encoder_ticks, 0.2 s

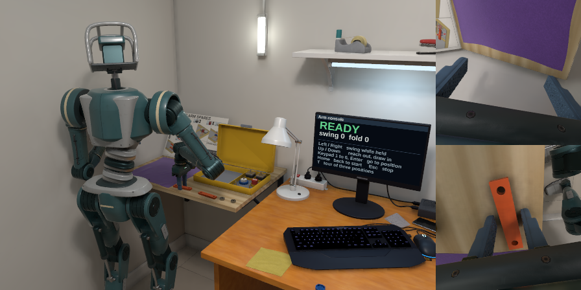R joints 12 33 -48 114 31 -96 -27, 311 -155 12, 0 0 -100, -98 18 0, 35. L joints -2 4 -4 129 7 -92 69, 428 196 146, 56 -11 -82, -71 45 -54, 110. Torso joints 469. Base. Camera -1352 -874 813, 91 28 -31, 29 -96 -2
2189,2428,1503,3348,2406,957,1739,35,2029,2092,2003,3512,2131,999,2833,110,469,0,0,2048

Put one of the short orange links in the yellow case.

2189,2428,1504,3349,2407,956,1739,12,2029,2092,2003,3512,2131,999,2833,110,469,0,0,2048
